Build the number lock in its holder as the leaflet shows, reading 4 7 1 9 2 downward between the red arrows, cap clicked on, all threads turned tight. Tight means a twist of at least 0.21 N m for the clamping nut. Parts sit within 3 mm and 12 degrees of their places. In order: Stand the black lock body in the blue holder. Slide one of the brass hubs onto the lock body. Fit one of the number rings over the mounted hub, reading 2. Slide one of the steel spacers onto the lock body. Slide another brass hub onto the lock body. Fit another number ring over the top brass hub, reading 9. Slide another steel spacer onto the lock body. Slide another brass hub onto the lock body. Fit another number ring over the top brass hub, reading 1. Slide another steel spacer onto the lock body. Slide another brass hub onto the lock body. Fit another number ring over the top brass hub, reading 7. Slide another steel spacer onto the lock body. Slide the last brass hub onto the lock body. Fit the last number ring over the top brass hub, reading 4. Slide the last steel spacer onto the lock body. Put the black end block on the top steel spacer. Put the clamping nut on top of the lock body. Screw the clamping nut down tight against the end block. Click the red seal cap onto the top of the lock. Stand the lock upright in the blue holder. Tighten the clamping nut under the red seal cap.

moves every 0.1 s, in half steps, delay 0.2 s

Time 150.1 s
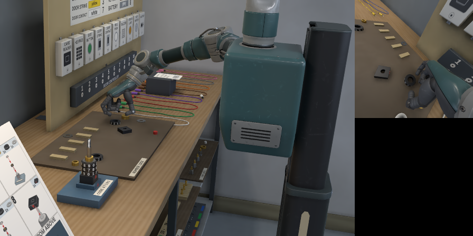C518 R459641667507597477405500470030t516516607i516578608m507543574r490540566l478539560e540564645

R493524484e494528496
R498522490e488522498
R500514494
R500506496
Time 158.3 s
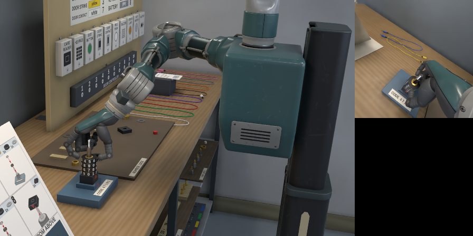C518 R453625537499597476400500504027t516517607i516576607m507543571r490540562l478540555e499560626

R500436498500520500500m500500501r500500502e494460496
R500424504500530500500r500500502e490452486
R493436520500538500500l500500501
R489462540500540500500l500500501
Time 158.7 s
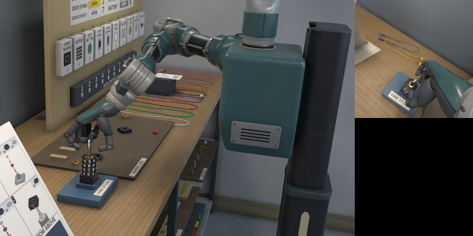C518 R453614537497597476401500515028t516517607i516576607m507544574r490539565l479539558e498553625

R480488563500540500500
R476506577500538500500
R471516585500538500500e533510525
R471518585500540500500e533508527
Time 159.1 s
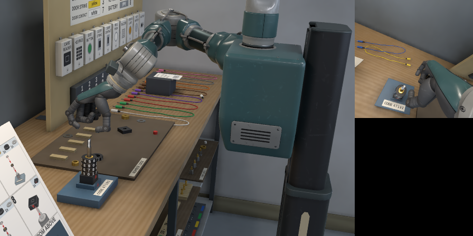C518 R450608545490597477408500539028t516517607i516576607m507544574r490540566l479539559e499551626

R471518585500540500500e529510521
R473518585502540500500e527512521
R473520585502540500500e522512515
R473522583500540500500e518512511
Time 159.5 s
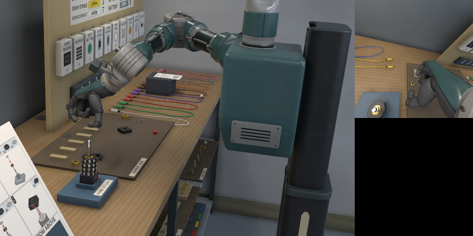C518 R443612566484597481424500565028t516517607i516576607m507544574r490540566l479539559e507554633

R471526581500540500500
R473528581500540500500
R473532579500540500500
R473532579500540502500
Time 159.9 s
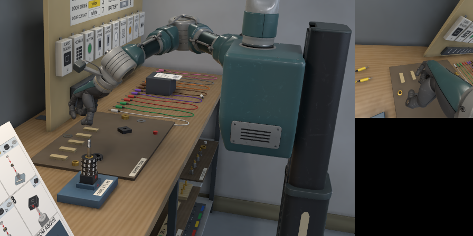C518 R438616582480597485443501582028t516517607i516576607m507544574r490540566l479539559e510555634

R474536577502540500500e496516500
R476540577502540500500e492512496
R476544575500540500500
R474544573500540502500
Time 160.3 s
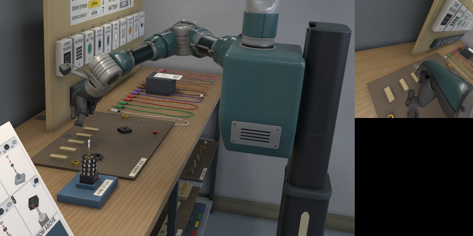C518 R432623599476597492469500595028t516517607i516576607m507544574r490540566l479539559e510559635

R476546571500538502500
R476546571500538500500
R480540557500532500500
R487528542502524500500
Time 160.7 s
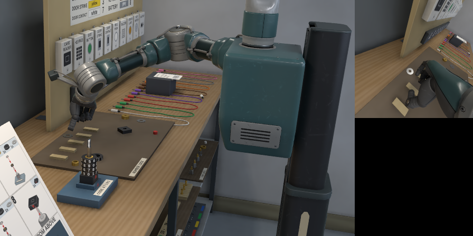C518 R427633615475597499497500600028t516517607i516576607m507544574r490540566l479539559e508564633

R495514522502512502500
hold
hold
hold
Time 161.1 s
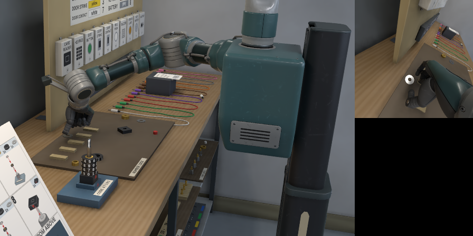C518 R424640626475597504514500599028t516517607i516576607m507544574r490540566l479539559e505568631

R494506506e494498496
R489516516
R489522518500502500500
R494526512
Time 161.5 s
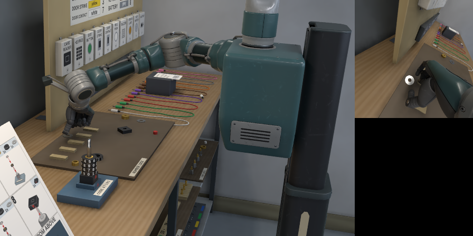C518 R423641626474597504514500599028t516517607i516576607m507544574r490540566l479539559e504567630

R498522504
R502516500
hold
hold
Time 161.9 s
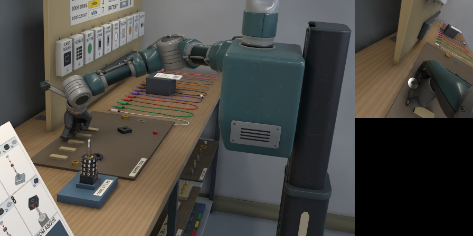C518 R422646629475597504515500599028t516517607i516576607m507544574r490540566l479539559e503570629

Rt500503500i500498501
Rt500506500i500496501
Ri500495501
Ri500495501
